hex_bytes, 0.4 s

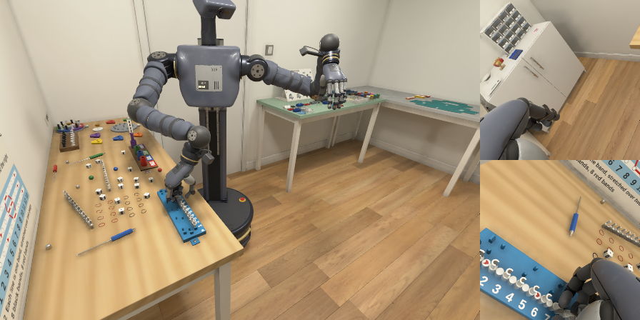R -177 491 634, 13 99 7, -85 15 -51, 2, tips 18 33 107, 19 58 105, 7 43 74, -9 40 66, -21 39 59. L 332 209 892, 0 100 0, -5 0 100, 96, tips 15 12 123, 21 -106 124, 4 -106 125, -13 -107 122, -28 -104 102. Base. Camera 530, 1 47 89, 100 -3 0

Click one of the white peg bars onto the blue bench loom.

800812880800800800EDC8008008007F781C81580080080080080080080080080080783C7F98107FE800000800800800800800800800800800800800800800800800800800800
